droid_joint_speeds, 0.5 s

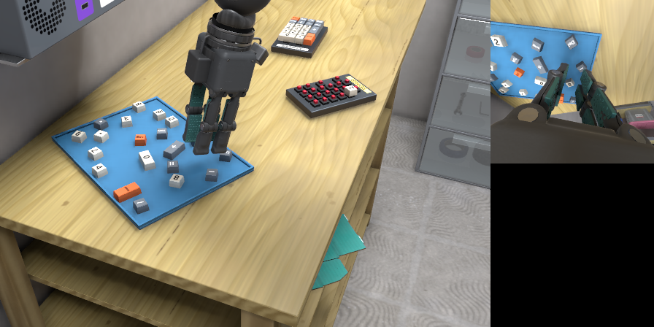R joints 143 21 2 104 -11 -29 -46, 772 -323 73, 19 17 -97, -68 73 0, 25. Torso joints 546. Camera 555 317 539, 19 -77 -61, -97 -25 1

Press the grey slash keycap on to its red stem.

[-0.25, -0.26, 0.22, -0.30, 0.09, -0.05, 0.14, 0.78, 0.000]
